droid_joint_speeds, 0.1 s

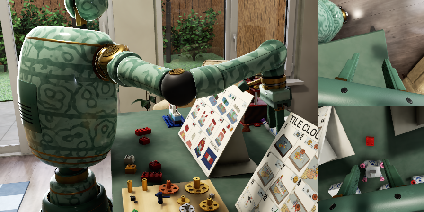R joints 131 101 -108 90 -138 118 -16, 357 -650 194, 8 -7 -99, 57 82 -1, 48. L joints 83 71 -75 123 120 -112 30, 418 323 131, -1 1 -100, 84 54 0, 48. Torso joints 254. Base. Camera -540 -1223 560, 60 75 -27, 77 -64 -4

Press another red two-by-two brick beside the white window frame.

[0.19, 0.13, -0.81, 0.05, 0.27, -0.92, 0.98, 0.56, 0.01, 0.00, 0.00, 0.00, 0.01, 0.00, 0.00, 0.56, -0.002, 0.000, 0.000, 0.00]
